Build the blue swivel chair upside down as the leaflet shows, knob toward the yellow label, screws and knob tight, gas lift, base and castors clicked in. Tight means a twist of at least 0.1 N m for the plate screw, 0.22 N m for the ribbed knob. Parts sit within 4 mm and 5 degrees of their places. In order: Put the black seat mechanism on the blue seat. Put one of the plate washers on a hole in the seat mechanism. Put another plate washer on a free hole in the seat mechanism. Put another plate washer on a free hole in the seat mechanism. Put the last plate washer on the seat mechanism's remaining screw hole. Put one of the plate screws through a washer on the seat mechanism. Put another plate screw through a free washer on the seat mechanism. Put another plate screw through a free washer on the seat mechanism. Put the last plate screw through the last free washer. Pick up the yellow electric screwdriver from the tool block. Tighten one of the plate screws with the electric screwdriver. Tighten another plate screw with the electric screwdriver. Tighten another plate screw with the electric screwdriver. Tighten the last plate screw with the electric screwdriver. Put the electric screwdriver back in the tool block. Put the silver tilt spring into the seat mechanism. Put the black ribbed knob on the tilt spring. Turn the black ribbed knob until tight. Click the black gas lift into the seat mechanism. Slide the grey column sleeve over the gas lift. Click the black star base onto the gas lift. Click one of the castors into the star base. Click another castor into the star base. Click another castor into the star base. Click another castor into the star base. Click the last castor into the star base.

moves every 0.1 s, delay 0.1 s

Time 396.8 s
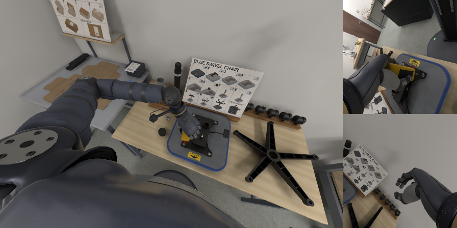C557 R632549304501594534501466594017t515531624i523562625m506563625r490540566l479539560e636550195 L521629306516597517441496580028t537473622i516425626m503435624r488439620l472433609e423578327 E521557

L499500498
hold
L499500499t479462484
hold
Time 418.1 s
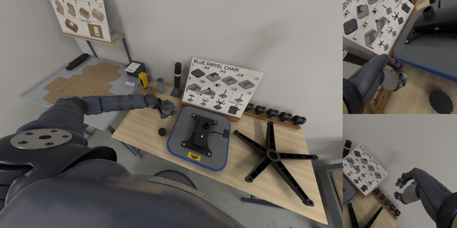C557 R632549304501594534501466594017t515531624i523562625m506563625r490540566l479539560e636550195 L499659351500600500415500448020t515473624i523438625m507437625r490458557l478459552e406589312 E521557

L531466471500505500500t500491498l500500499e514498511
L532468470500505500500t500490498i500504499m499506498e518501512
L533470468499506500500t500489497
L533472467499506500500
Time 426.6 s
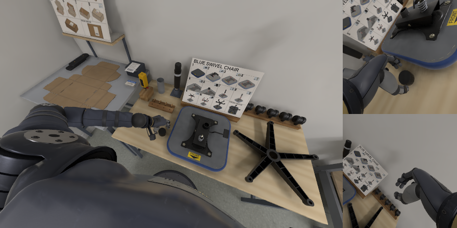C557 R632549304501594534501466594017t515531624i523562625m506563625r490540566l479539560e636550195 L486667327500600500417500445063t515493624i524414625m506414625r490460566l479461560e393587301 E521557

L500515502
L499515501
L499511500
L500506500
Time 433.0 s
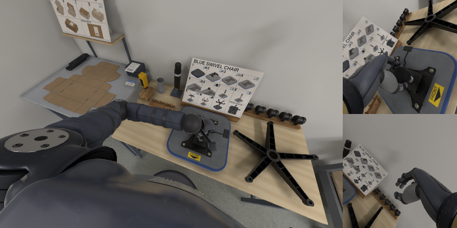C557 R632549304501594534501466594017t515531624i523562625m506563625r490540566l479539560e636550195 L543639308500600500416500445045t515484624i524424625m506424625r490457556l478459551e445602319 E521557

Lt500487498i500507499
L499500499500501500500
L499502500500507500500
L499505500500513500500e491490507
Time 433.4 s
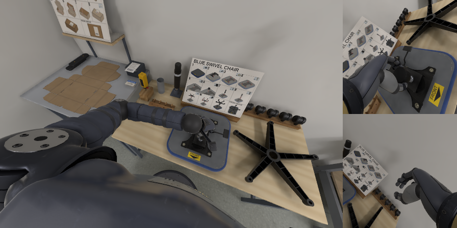C557 R632549304501594534501466594017t515531624i523562625m506563625r490540566l479539560e636550195 L543639308500600500415500447045t514484624i524424625m506423625r490457556l478459551e445601319 E521557

L499506500500516500500
L500506500500518500500
L500506500499524500500
L500505500499530500500
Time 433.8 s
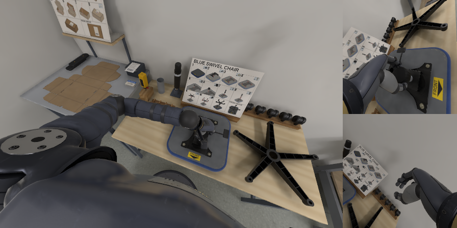C557 R632549304501594534501466594017t515531624i523562625m506563625r490540566l479539560e636550195 L543642308499600500404499470045t514484624i524424625m506423625r490457556l478459551e442597322 E521557

L499503500500533499500
L499501500500534499500
L499500500500533500500t502487498m500507499
L500500500500533500500
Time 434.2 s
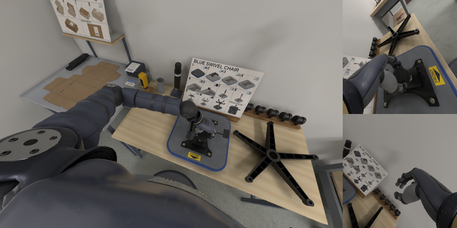C557 R632549304501594534501466594017t515531624i523562625m506563625r490540566l479539560e636550195 L543643308500600501402500519045t514484624i524424625m506423625r490457556l478459551e441588327 E521557

L500500500499534500500
L500500500499534500500
L500500500500534500500
L500500499500534500500
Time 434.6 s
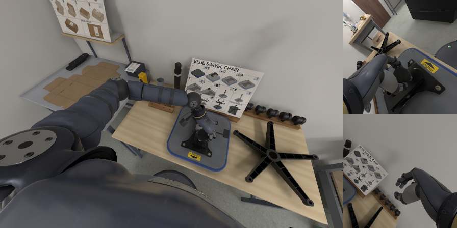C557 R632549304501594534501466594017t515531624i523562625m506563625r490540566l479539560e636550195 L543643308500600500423500564045t515484624i524424625m506424625r490457556l478459551e447582331 E521557

L500500499500534500500
L500500500500534500500
L500500500500534500500
L500500500500533500500e532495497
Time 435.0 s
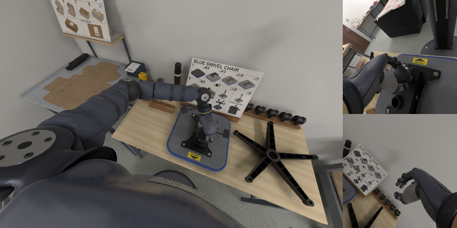C557 R632549304501594534501466594017t515531624i523562625m506563625r490540566l479539560e636550195 L543643308500600500464500593045t515484624i524424625m506424625r490457556l478459551e458583330 E521557

L500500500501533500500
L501500500501531500500
L501500500500520500500
hold
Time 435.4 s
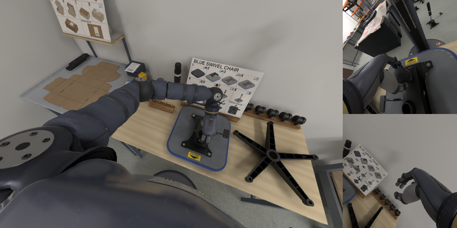C557 R632549304501594534501466594017t515531624i523562625m506563625r490540566l479539560e636550195 L543643308501600500509500600045t516484624i525424625m506424625r490457556l478459551e471581329 E521557

hold
hold
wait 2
Lt499493500i499503500m500503500
Lt499500500i500501500m500501500
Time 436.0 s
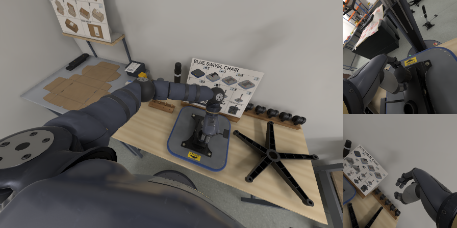C557 R632549304501594534501466594017t515531624i523562625m506563625r490540566l479539560e636550195 L543643308501600500512500599046t516485624i524424625m506424626r490457556l478459551e473581328 E521557

Lt500501500i500499500m500499500
L500500500t500503500i500497500m500497500
Lt500503500i500496500m500496500
Lt499508500i500492500m500491500r500501502l500500502
Li499492500m500492500r501504504l500501504
Lt499504500r500501505l500501503
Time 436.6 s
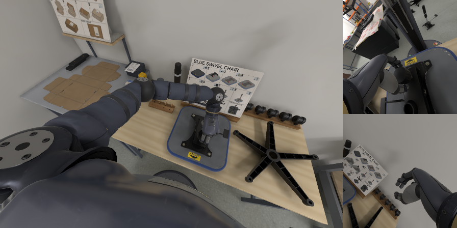C557 R632549304501594534501466594017t515531624i523562625m506563625r490540566l479539560e636550195 L543643308501600500511500599060t516491624i525417625m506416626r490457557l478459552e473581328 E521557

Lr500501503l501502505
Lr500499504l501500503
Ll500500502
Lr500500503l500500502
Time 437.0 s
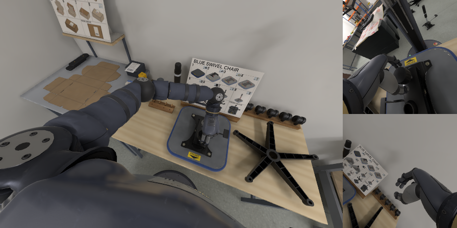C557 R632549304501594534501466594017t515531624i523562625m506563625r490540566l479539560e636550195 L543643308501600500511500599065t515494624i524413625m506413626r490459562l478460557e473581328 E521557

hold
Lr500500502
L500497500r500501501
L500491500r500501501
L499484500
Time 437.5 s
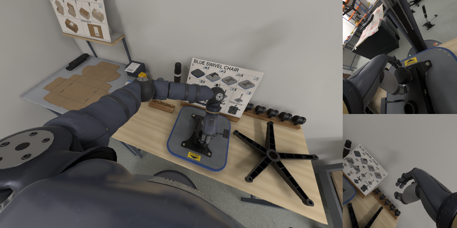C557 R632549304501594534501466594017t515531624i523562625m506563625r490540566l479539560e636550195 L543642308501600500511500599065t515494624i524413625m506413626r490459565l478460559e473580328 E521557

L499479499e499486506
L500477500e499485506
L500479500e500490504
L500486500
